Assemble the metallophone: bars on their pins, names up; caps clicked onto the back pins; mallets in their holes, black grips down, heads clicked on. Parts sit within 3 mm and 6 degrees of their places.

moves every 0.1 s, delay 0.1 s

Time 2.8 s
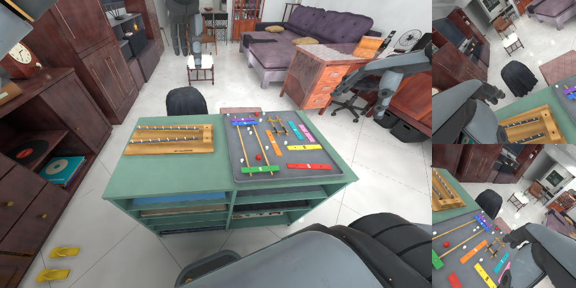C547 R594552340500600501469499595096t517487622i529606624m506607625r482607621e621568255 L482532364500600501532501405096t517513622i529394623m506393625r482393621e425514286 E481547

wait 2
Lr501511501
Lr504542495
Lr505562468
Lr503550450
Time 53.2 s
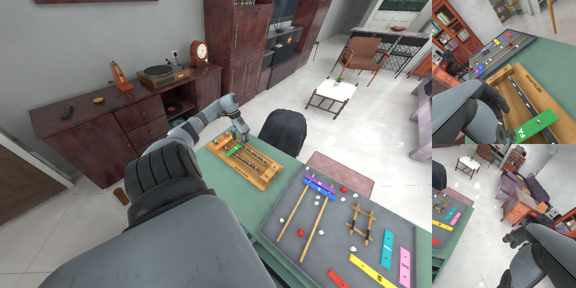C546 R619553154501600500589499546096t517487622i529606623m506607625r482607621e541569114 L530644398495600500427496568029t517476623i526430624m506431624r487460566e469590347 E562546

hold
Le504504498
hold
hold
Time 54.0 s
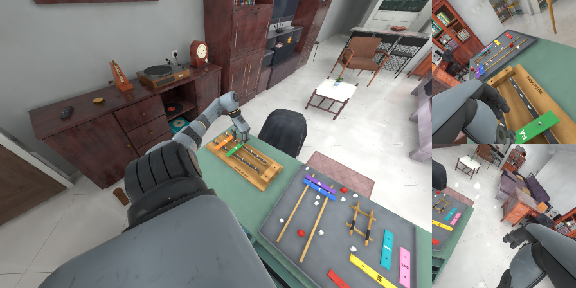C546 R619553154501600500589499546096t517487622i529606623m506607625r482607621e540568114 L530641397495600500427496568029t517476623i526430624m506431624r487460566e472593345 E562546

L500485500
L501490500
L501494501
hold
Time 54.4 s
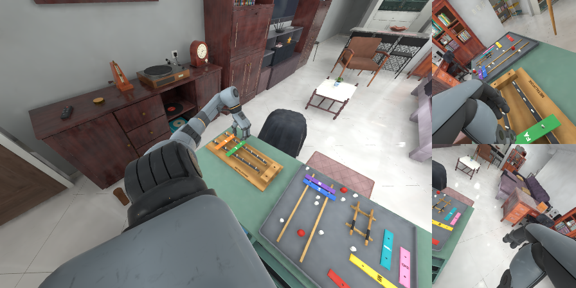C546 R619553154501600500589499546096t517487622i529606623m506607625r482607621e540568114 L530635398495600500427496568029t517476623i526430624m506431624r487460566e471592346 E562546

hold
hold
L500500500500501500500
L504500500501501498500
L510500500503502496500
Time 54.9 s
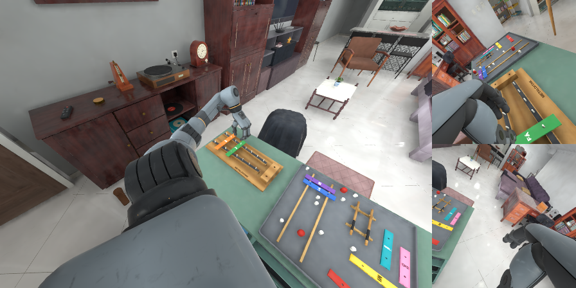C546 R619553154501600500589499546096t517487622i529606623m506607625r482607621e541568114 L531635398496600501428497569029t517476623i526430624m506431624r487460566e471592346 E562546

L518500501505504493500
L526499502507506490500e504500500
L534498501510507487500e504501500
L541496501512508483500e504502499
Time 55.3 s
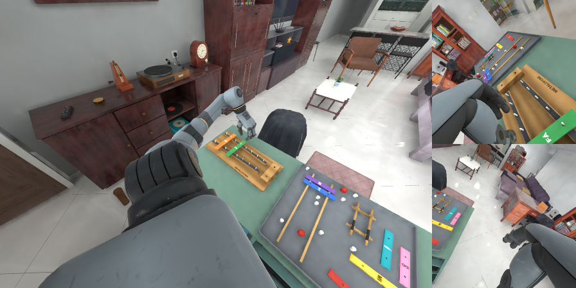C546 R619553154501600500589499546096t517487622i529606623m506607625r482607621e540568114 L542634399511599511433499575029t517476623i526430624m506431624r487460566e473592346 E562546

L547493499513508481500e506503498
L552490498515508479500e506503499
L557487496516508477500e507504498
L557485495516506477500e507504498
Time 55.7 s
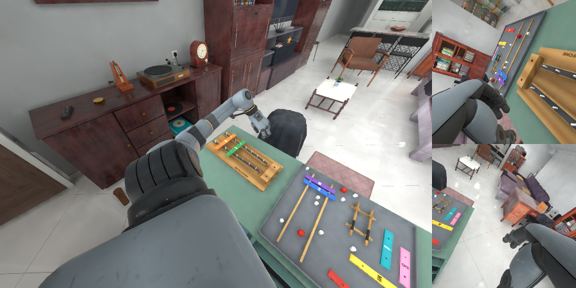C546 R619553154501600500589499546096t517487622i529606623m506607625r482607621e540568114 L563631398538589526442501582029t517476623i526430624m506431624r487460566e475593346 E562546

L556483495517504477500e507504498
L554483496517501477500e506504497
L551482496517499478500e506504497
L548481495517496479500e505505497
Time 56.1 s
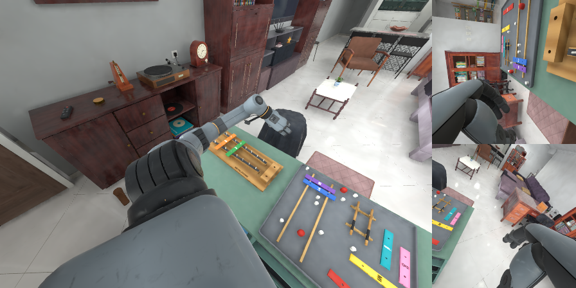C546 R619553154501600500589499546096t517487622i529606623m506607625r482607621e540568114 L591621397568559544446498584029t517476623i526430624m506431624r487460566e480595345 E562546

L544482495517494480500e505505496
L538486495516491483500e505505496
L532490496515489486500e506505496
L526495496514487489500e506505496
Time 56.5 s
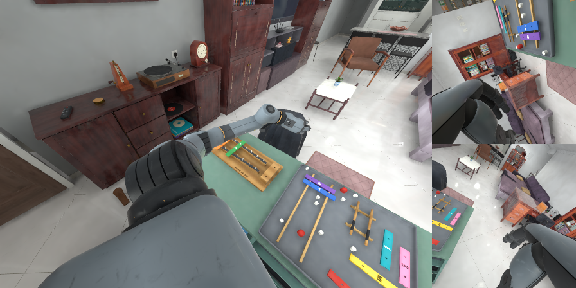C546 R619553154501600500589499546096t517487622i529606623m506607625r482607621e540568114 L607614395573531561437495578029t517476623i526430624m506431624r487460566e482596344 E562546

L520501497512485493500e506505496
L512509497511483498500e506505496
L506516496509482502500e506505495
L504518495501480502500e510506494
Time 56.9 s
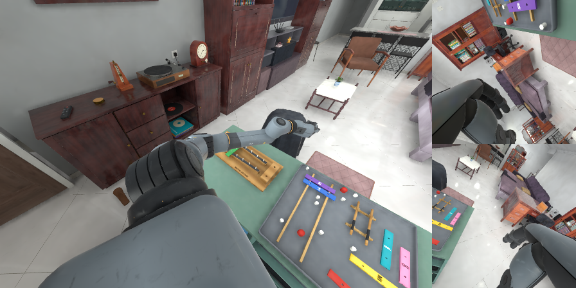C546 R619553154501600500589499546096t517487622i529606623m506607625r482607621e540568114 L614616395556512582419487557029t517476623i526430624m506431624r487460566e485598342 E562546

L507515494484476496500
L513509490466472487500e527507489
L517509482455470482500e532505487
L518511474453470482500e533504485
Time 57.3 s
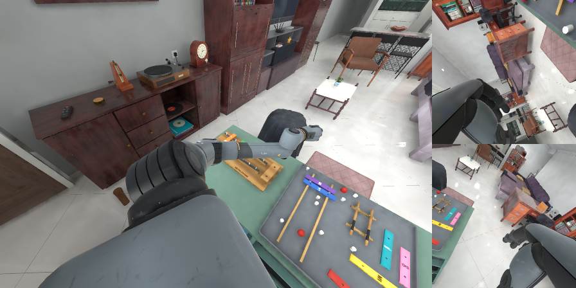C546 R619553154501600500589499546096t517487622i529606623m506607625r482607621e541568114 L617622392529538588404511527029t517476623i526430624m506431624r487460566e492600338 E562546

L517513466455472485500e532503485
L515514460459474489500e530501485
L514513456463476492500e528500485
L512511454467479495500e525499485
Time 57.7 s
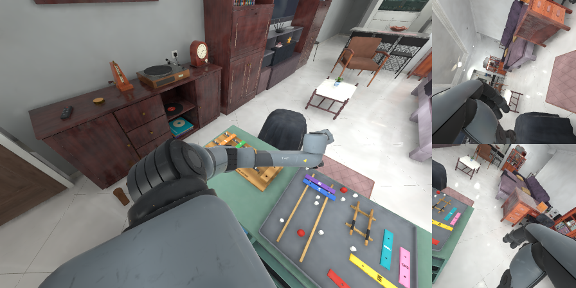C546 R619553154501600500589499546096t517487622i529606623m506607625r482607621e540568114 L624630373510586550411530466029t517476623i526430624m506431624r487460566e508602330 E562546

L510509455471482498500e522498486
L507507457475484500500e520497488
L505505462480486501500e516497489
L504502467484489501500e513497491
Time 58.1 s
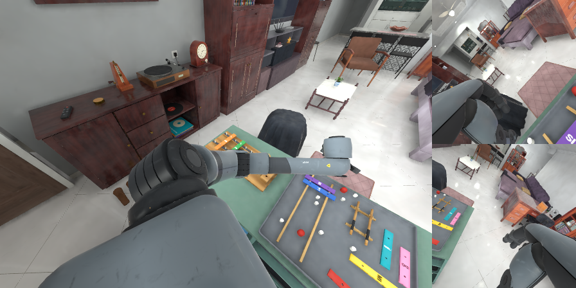C546 R619553154501600500589499546096t517487622i529606623m506607625r482607621e540568114 L627634353503599515424512436029t517476623i526430624m506431624r487460566e517601325 E562546

L502502473487492502500e510498493
L501501480491494502500e508498495
L501500488495496501500
L500500495497499501500
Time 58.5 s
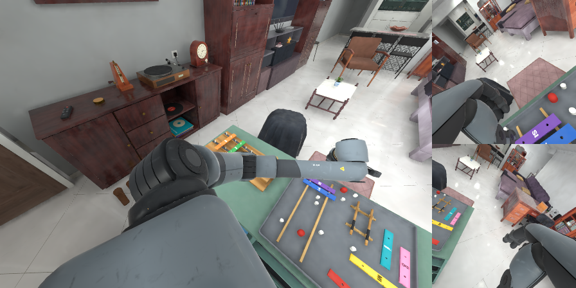C546 R619553154501600500589499546096t517487622i529606623m506607625r482607621e540568114 L628635343500600501431501428029t517476623i526430624m506431624r487460566e520600322 E562546

hold
L500500500500500500500
hold
hold
L500503500t500496500i500504500m500504500
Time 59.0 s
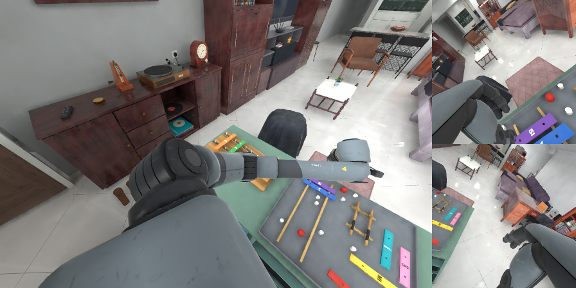C546 R619553154501600500589499546096t517487622i529606623m506607625r482607621e540568114 L628635342500600500431500428029t517476623i526430624m506431624r487460566e521600322 E562546

L500508501
L500514501i500504500m500504500
L500520500t500497500i500504500m500504500
L499527500i500504500m500504500
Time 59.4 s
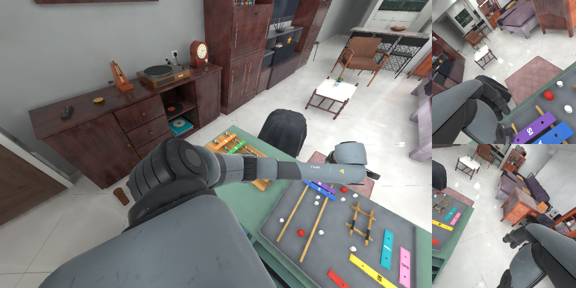C546 R619553154501600500589499546096t517487622i529606623m506607625r482607621e540568114 L628639343500600500431500428021t517473623i525435624m506435624r487460566e520601321 E562546

L499531500t500497500i500504500m500504500
L500529500t500497500i500504500m500504500
L500524500t500497500i500504500m500504500
L500518500t500497500i500504500m500504500
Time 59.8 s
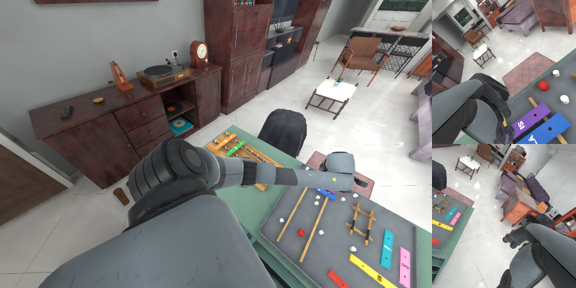C546 R619553154501600500589499546096t517487622i529606623m506607625r482607621e540568114 L628652343500600500430500428013t517469623i525440624m506441624r487460566e520603319 E562546

L500513500t500497500i500505500m500504500
L500507500t500497500i500505500m500504500
Lt500497500i500505500m500504500
Lt500496500i500504500m500504500
